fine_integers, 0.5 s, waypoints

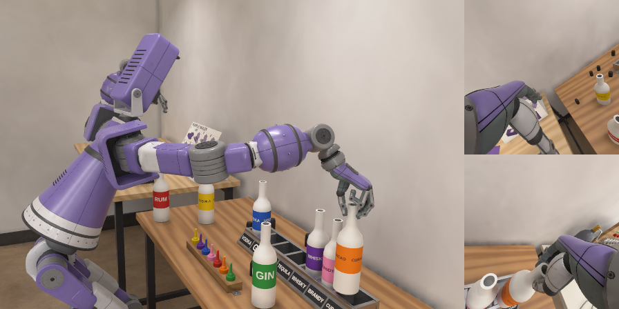R 560 -608 310, -1 0 -100, 74 -67 0, 20, tips 15 27 124, 23 62 126, 6 61 125, -10 43 56. L 314 474 467, 0 0 -100, -100 0 0, 96, tips 15 12 123, 23 -106 124, 6 -106 125, -10 -40 66. Base. Camera -202 -1440 703, 42 88 -22, 90 -43 2
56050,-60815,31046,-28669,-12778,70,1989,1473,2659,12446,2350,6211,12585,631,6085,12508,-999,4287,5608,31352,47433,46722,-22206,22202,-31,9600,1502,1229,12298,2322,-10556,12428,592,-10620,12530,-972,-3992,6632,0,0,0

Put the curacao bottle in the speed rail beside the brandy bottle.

58242,-61213,30560,-29036,-12189,-36,503,1742,4594,11912,2131,4842,12101,616,5501,12275,-996,4238,5617,31294,47464,46697,-22209,22204,-35,9600,1503,1200,12308,2329,-10561,12426,598,-10621,12530,-970,-3992,6621,-5,11,-1
